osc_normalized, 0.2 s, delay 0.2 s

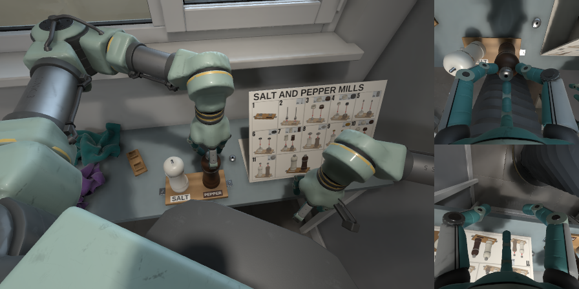R 365 -123 88, 0 0 -100, -15 99 0, 63, tips 0 -40 147, 34 20 147, -34 20 146. L 371 156 172, 1 2 -100, 87 -50 0, 36, tips 0 26 147, 22 -13 146, -22 -13 146. Base. Head 21 52. Camera 96 28 610, 57 22 -79, 37 -93 0

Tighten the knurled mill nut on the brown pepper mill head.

[0.000, 0.000, 0.000, 0.000, 0.000, 0.000, 0.11, 0.000, 0.000, 0.000, 0.000, 0.000, 0.000, 0.000, 0.000, 0.000, 0.000, 0.000, 0.000, -0.004, -0.018, 0.663, 0.49, 0.000, 0.000, 0.000, 0.000, 0.000, 0.000, 0.000, 0.000, 0.000, 0.000, 0.000, 0.000, 0.000, 0.000]
